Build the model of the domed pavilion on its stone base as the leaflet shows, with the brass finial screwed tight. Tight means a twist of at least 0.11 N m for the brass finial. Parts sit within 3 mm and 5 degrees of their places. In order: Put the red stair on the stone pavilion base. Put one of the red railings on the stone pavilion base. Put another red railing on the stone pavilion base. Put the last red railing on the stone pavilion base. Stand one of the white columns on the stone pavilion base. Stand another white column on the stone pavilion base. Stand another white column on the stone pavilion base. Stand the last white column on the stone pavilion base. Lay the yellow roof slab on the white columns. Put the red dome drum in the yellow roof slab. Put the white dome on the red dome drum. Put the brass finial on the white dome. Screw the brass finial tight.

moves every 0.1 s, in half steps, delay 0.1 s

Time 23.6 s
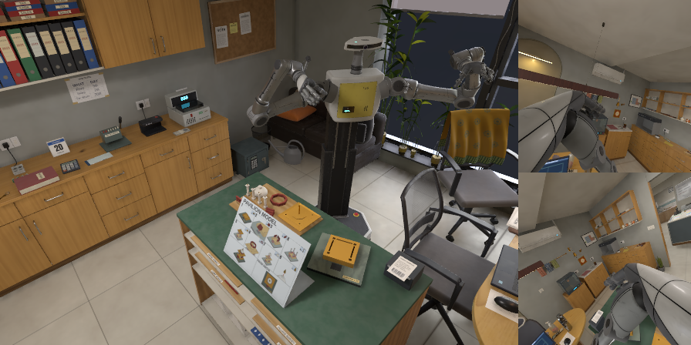C533 R567630606577547458455496411104t509490633i525612635m507613635r489613631e490677665 L730618599446545429444544570104t509510633i525388635m506387635r489387631e788674688

B547495504
B553494504
B555494504
B555494504
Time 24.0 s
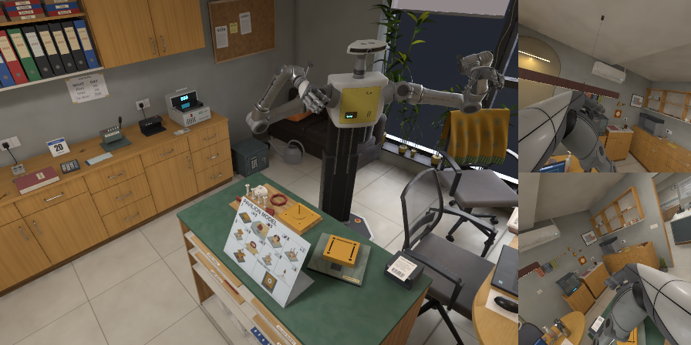C533 R567630583578548459455496411104t509490633i525612635m507613635r489613631e489677645 L731619578447545429443544570104t509510633i525388635m506387635r489387631e787674671

B551494503
B547494503
B539496503
B530497502
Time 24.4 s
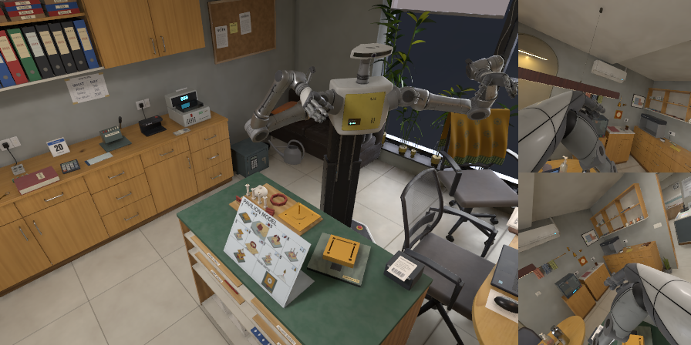C533 R567630562578548460456496410104t509490633i525612635m507613635r489613631e488677623 L730619558447545428443544570104t509510633i525388635m506387635r489387631e786674651

B519498501
hold
hold
hold
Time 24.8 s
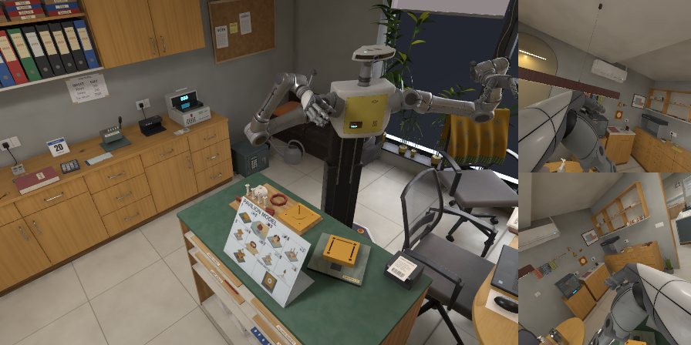C533 R567630555578548460457496410104t509490633i525612635m507613635r489613631e488677613 L730619552447545428443543569104t509510633i525388635m506387635r489387631e786674643

hold
hold
hold
L496500498500502502500
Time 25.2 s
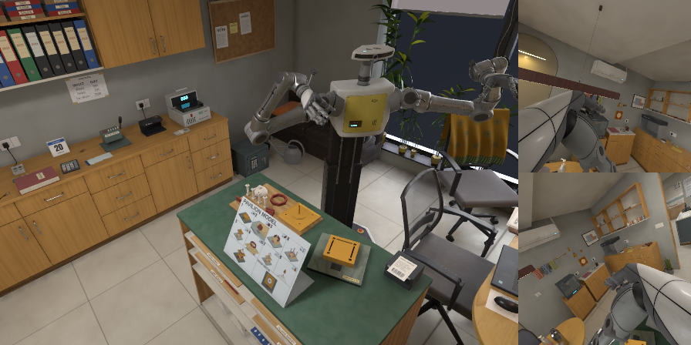C533 R567630556578548460457496410104t509490633i525612635m507613635r489613631e488677613 L731619553447545428443544569104t509510633i525388635m506387635r489387631e786674643

L486500505500506508500
R498496510 L468504505503514518500e498508492
L448510500507522532500e495508486
L430512497514532547500e493514478
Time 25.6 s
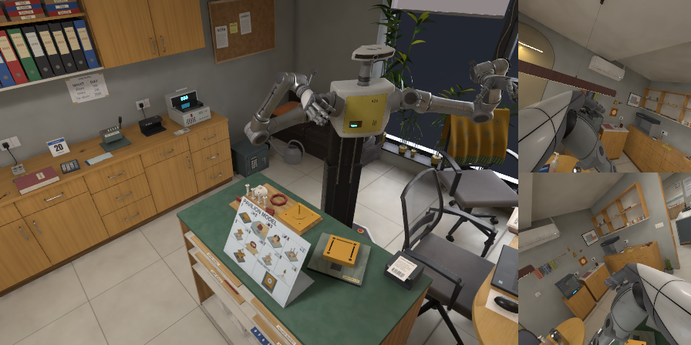C533 R567630556578548460457496410104t509490633i525612635m507613635r489613631e488677613 L726620553439542433444537574104t509510633i525388635m506387635r489387631e786675642

L416510496519540565500e489520472
L408504498528546581500e486530467
L404494504536552594500e482532461
L410482506549556606500e478534453
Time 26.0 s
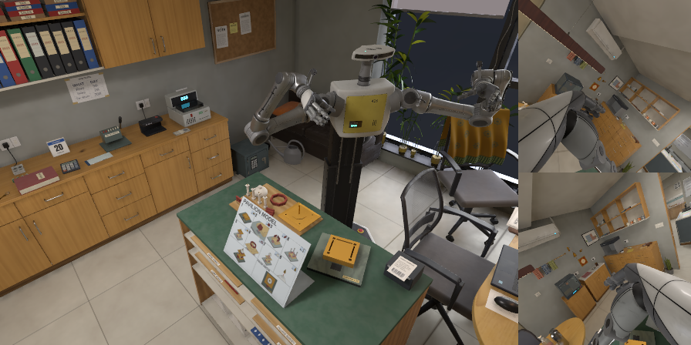C533 R567630556578548460457496410104t509490633i525612635m507613635r489613631e488677613 L707620553410513459459499591104t509510633i525388635m506387635r489387631e784678638

L424474498562556617500e474536449
L443468481576556627500e469540445
L464472456592554630500e467540445
L480488425606554633500e463542444
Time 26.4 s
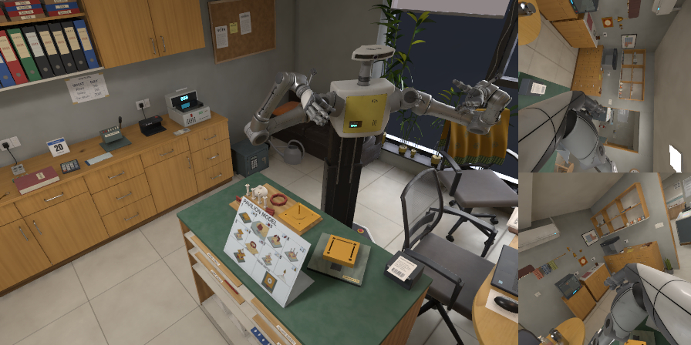C533 R567630556578548460457496410104t509490633i525612635m507613635r489613631e488677613 L693612552416447485521445581104t509510633i525388635m506387635r489387631e779684628

L487516394618552633500e459540442
L486552367630548630500e455540440
L477596349640542622500e453534440
L461640346645538613500e451530442
